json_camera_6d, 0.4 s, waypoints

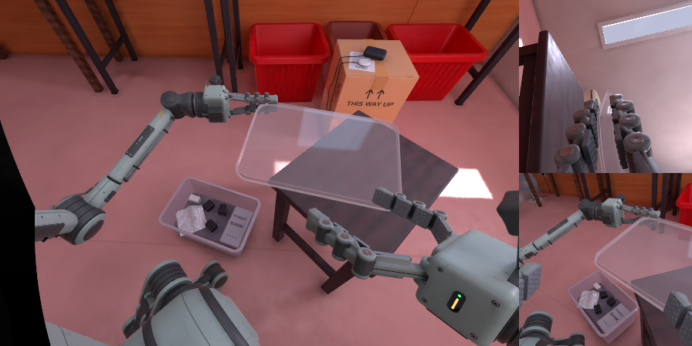R 110 40 308, -54 -37 75, 84 -15 53, 116. L 27 -176 618, 100 -2 -1, -2 -56 -83, 12. Camera 947, -1 -57 -82
{"right": {"position": [0.110, 0.040, 0.308], "rotation": [0.084, -0.915, -0.396, 0.836, -0.152, 0.528], "gripper": 0.116}, "left": {"position": [0.027, -0.176, 0.618], "rotation": [-0.010, -0.826, 0.563, -0.016, -0.563, -0.826], "gripper": 0.012}}

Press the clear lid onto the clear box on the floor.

{"right": {"position": [0.110, 0.040, 0.308], "rotation": [0.083, -0.915, -0.395, 0.836, -0.152, 0.527], "gripper": 0.116}, "left": {"position": [-0.116, -0.184, 0.637], "rotation": [0.151, -0.817, 0.557, -0.014, -0.565, -0.825], "gripper": 0.000}}
